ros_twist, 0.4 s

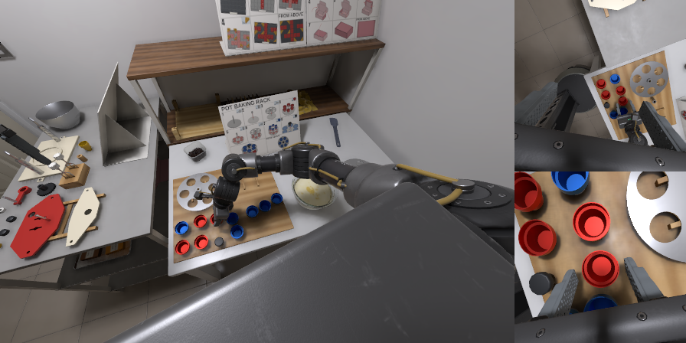R 437 3 816, 9 34 -94, 97 -26 0, 63. L 460 301 1242, 0 0 -100, 72 -69 0, 110. Base. Head -26 54. Camera 116 -31 1511, 53 -25 -81, -43 -90 0

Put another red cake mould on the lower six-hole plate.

right_twist: {linear: {x: 0.001, y: 0.000, z: -0.039}, angular: {x: 0.00, y: 0.00, z: 0.00}}
right_gripper: {position: 0.063}
left_twist: {linear: {x: 0.000, y: 0.000, z: 0.000}, angular: {x: 0.00, y: 0.00, z: 0.00}}
left_gripper: {position: 0.110}
cmd_vel: {linear: {x: 0.000, y: 0.000}, angular: {z: 0.000}}
head: {pan: 0.00, tilt: 0.00}
